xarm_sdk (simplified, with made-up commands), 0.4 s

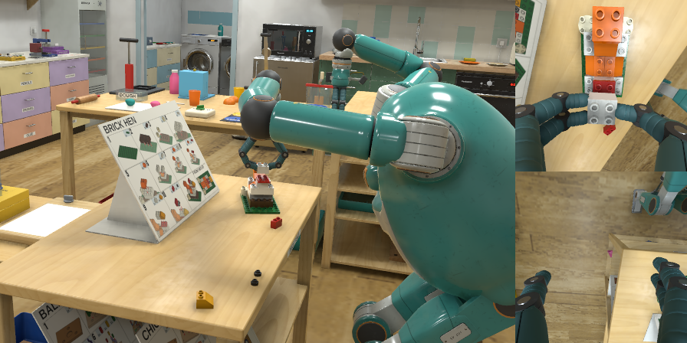R 248 -462 943, 0 0 -100, 0 100 0, 126, tips 0 -75 146, 12 74 147, -12 74 147. L 443 -127 834, 1 1 -100, -97 -23 -1, 26, tips 0 23 129, 12 -20 130, -12 -21 130. Base. Camera 286 1335 1251, 11 -95 -28, -99 -13 5
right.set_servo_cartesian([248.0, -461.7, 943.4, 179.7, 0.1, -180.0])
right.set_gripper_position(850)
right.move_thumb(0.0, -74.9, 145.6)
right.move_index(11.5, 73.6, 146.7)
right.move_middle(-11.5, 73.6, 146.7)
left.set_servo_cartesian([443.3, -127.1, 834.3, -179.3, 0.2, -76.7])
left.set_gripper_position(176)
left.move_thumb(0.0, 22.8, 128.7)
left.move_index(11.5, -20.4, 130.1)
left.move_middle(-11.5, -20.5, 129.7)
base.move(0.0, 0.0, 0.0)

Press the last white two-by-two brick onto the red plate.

right.set_servo_cartesian([248.0, -461.5, 943.5, 179.7, 0.2, -180.0])
left.set_servo_cartesian([442.8, -136.5, 827.4, -178.9, -0.4, -75.9])
left.set_gripper_position(76)
left.move_thumb(0.0, 12.1, 123.6)
left.move_index(11.5, -10.7, 126.2)
left.move_middle(-11.5, -11.7, 125.9)
